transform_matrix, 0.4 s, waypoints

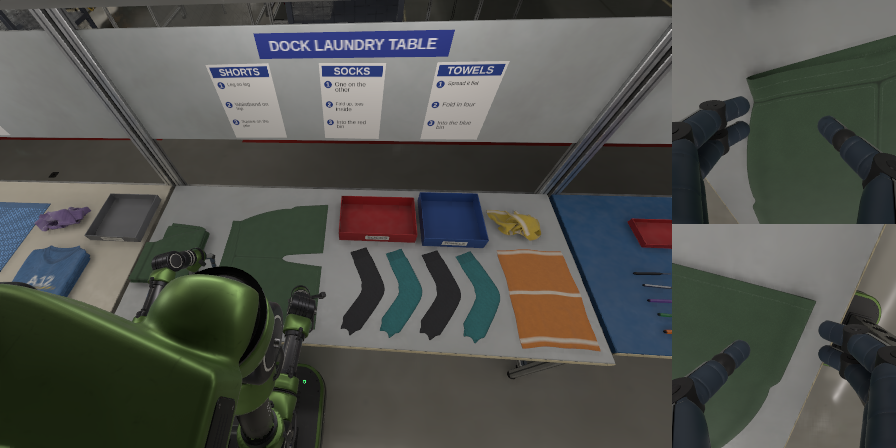R 332 -208 126, 0 0 -100, -94 -34 0, 58, tips 0 -38 146, 12 37 147, -12 37 147. L 458 223 129, 0 0 -100, 94 -34 1, 57, tips 0 38 146, 12 -37 147, -12 -37 147. Base. Camera -15 -405 1248, 55 9 -83, 8 -100 -5
right matrix: 0.341 -0.940 0.004 0.332 -0.940 -0.341 -0.003 -0.208 0.004 -0.002 -1.000 0.126; gripper: 0.058; thumb: 0.000 -0.038 0.146; index: 0.012 0.037 0.147; middle: -0.012 0.037 0.147
left matrix: 0.341 0.940 0.004 0.458 0.940 -0.341 -0.004 0.223 -0.002 0.005 -1.000 0.129; gripper: 0.057; thumb: 0.000 0.038 0.146; index: 0.012 -0.037 0.147; middle: -0.012 -0.037 0.147
base: 0.000 0.000 0.000

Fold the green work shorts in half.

right matrix: 0.342 -0.940 0.003 0.332 -0.940 -0.342 -0.003 -0.198 0.004 -0.002 -1.000 0.054; index: 0.012 0.037 0.146; middle: -0.012 0.037 0.146
left matrix: 0.343 0.939 0.004 0.453 0.939 -0.343 -0.003 0.213 -0.002 0.005 -1.000 0.056; gripper: 0.058
